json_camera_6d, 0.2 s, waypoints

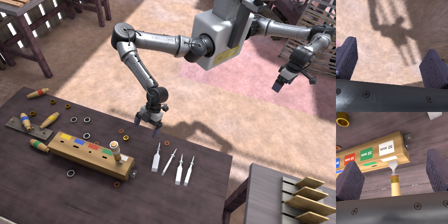R -102 77 981, -33 85 41, 83 47 -30, 94. L 572 -138 1062, -6 61 79, -80 44 -41, 94. Base. Camera 983, 6 -61 -79
{"right": {"position": [-0.102, 0.077, 0.981], "rotation": [0.447, -0.246, 0.860, 0.831, 0.470, -0.298], "gripper": 0.094}, "left": {"position": [0.572, -0.138, 1.062], "rotation": [0.601, 0.653, -0.461, -0.797, 0.445, -0.409], "gripper": 0.094}, "base": [0.000, 0.000, 0.000]}

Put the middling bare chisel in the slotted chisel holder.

{"right": {"position": [-0.102, 0.077, 0.981], "rotation": [0.447, -0.245, 0.860, 0.832, 0.468, -0.299], "gripper": 0.094}, "left": {"position": [0.572, -0.137, 1.062], "rotation": [0.601, 0.653, -0.461, -0.797, 0.446, -0.408], "gripper": 0.094}, "base": [-0.020, -0.014, 0.107]}
